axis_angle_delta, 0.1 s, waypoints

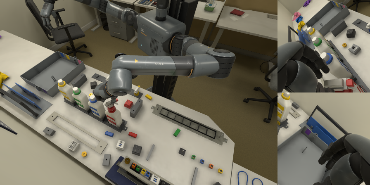R 549 -523 321, -1 0 -100, 88 48 -1, 37, tips 16 20 124, 26 73 125, 6 74 125, -13 40 67. L 559 212 271, 0 -1 -100, -35 94 -1, 29, tips 17 -24 124, 26 -70 125, 6 -69 125, -13 -40 66. Base. Camera 668 582 794, -37 -48 -79, -79 62 0

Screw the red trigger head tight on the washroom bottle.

right position: 0.0 -0.1 0.0; rotation: 0.37 -0.88 0.30 0.4; gripper: 3.8; thumb: 0.0 -0.1 0.0; index: 0.0 0.1 0.0; ring: 0.0 0.0 0.0
left position: 0.0 0.0 0.1; rotation: -0.01 0.00 1.00 33.0; gripper: 3.0; thumb: 0.0 0.0 0.0; index: 0.0 0.0 0.0; middle: 0.0 -0.1 0.0; ring: 0.0 0.0 0.0
base: 0.0 0.0 0.0
